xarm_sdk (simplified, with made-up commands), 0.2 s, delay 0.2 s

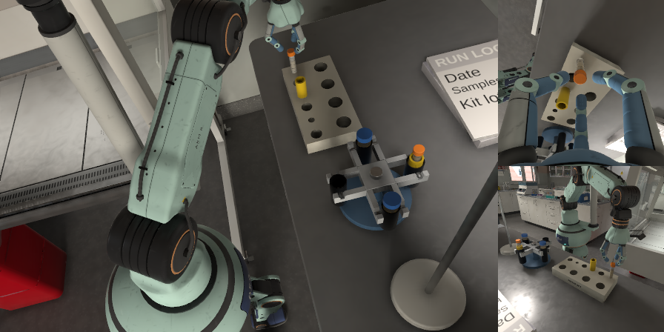R 314 580 147, 0 1 -100, 100 -1 0, 39, tips 0 -27 146, 23 14 146, -23 14 146. Base. Camera 242 -296 874, -11 57 -82, 97 -13 -22
arm.set_servo_cartesian([313.8, 579.5, 147.0, 179.9, -0.3, 89.3])
arm.set_gripper_position(231)
arm.move_thumb(0.0, -27.4, 146.5)
arm.move_index(23.4, 14.0, 146.4)
arm.move_middle(-23.3, 14.1, 146.2)
base.move(0.0, 0.0, 0.0)

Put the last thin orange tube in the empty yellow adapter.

arm.set_servo_cartesian([313.1, 579.4, 126.2, 180.0, -0.2, 89.5])
arm.set_gripper_position(170)
arm.move_thumb(0.0, -24.2, 145.9)
arm.move_index(19.5, 11.0, 145.0)
arm.move_middle(-19.4, 11.1, 144.8)
